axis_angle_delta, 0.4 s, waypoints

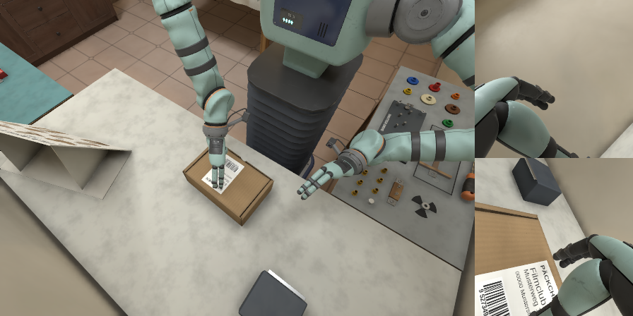R 466 1 115, 4 1 -100, 85 53 3, 81, tips 13 -9 104, 18 88 105, 3 88 106. L 413 229 183, 78 -25 -58, -55 17 -82, 81, tips 13 8 104, 18 -87 105, 3 -88 105. Base. Camera 660 217 684, -39 -31 -87, -59 80 -2

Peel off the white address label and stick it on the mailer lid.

right position: -0.9 0.0 -1.4; rotation: 0.03 0.01 -1.00 11.2; thumb: -0.1 0.0 0.0; index: 0.0 0.0 0.0; middle: 0.0 0.0 0.0
left position: 0.0 0.0 0.0; rotation: 0.07 -0.41 0.91 0.2; thumb: 0.0 0.0 0.0; index: 0.0 0.0 0.0; middle: 0.0 0.0 0.1
